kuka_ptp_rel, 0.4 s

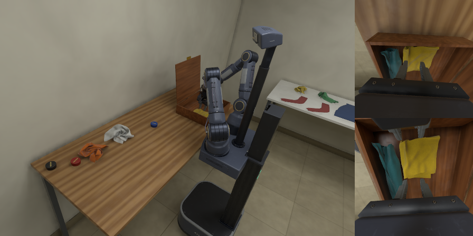R joints 13 16 -11 121 -23 30 -96, 378 -346 127, 15 1 -99, 99 0 15, 34. L joints -53 59 -1 86 -15 34 -27, 380 -232 127, 14 -25 -96, 99 1 15, 32. Torso joints 593. Base. Camera -253 1179 1006, 44 -71 -55, -81 -58 11

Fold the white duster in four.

R: PTP_REL {A1 -2.31, A2 -0.91, A3 0.85, A4 -3.93, A5 0.26, A6 8.23, A7 1.44}
L: PTP_REL {A1 2.25, A2 -1.35, A3 1.50, A4 -3.67, A5 2.78, A6 6.91, A7 -3.53}
L: GRIP(36.9)
